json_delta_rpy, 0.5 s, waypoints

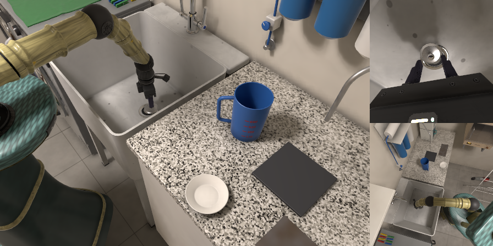R 361 473 55, 0 0 -100, 38 -92 0, 47. Camera 611 -414 1005, -7 63 -78, 100 9 -1

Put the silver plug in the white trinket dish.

{"arm": {"position": {"x": 1.1, "y": 0.8, "z": -32.1}, "rotation": {"roll": 0.1, "pitch": -0.1, "yaw": 0.0}}}
